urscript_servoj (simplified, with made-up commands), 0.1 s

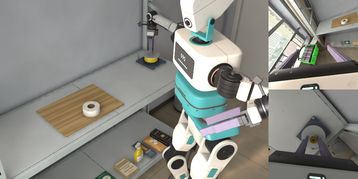R joints -52 55 78 55 -118 94 -41, 16 -792 849, 0 0 -100, -47 -89 0, 43. L joints 95 137 -59 116 -40 74 -63, 274 472 1226, 79 -35 -50, -57 -73 -39, 128. Torso joints 376. Base. Camera 727 1168 1904, -24 -80 -56, -96 29 0
right: servoj([-0.9162, 0.9570, 1.3628, 0.9639, -2.0653, 1.6344, -0.7137])
right: rq_move(168)
left: servoj([1.6536, 2.3880, -1.0345, 2.0211, -0.6911, 1.2849, -1.0993])
left: rq_move(0)
set_torso([0.376])
set_base([0.000, 0.000, 0.0000])

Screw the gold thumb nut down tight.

right: servoj([-0.9025, 0.9554, 1.3646, 0.9620, -2.0787, 1.6386, -1.1893])
left: servoj([1.6541, 2.3884, -1.0367, 2.0225, -0.6917, 1.2838, -1.1002])
set_base([0.000, 0.000, -0.0002])
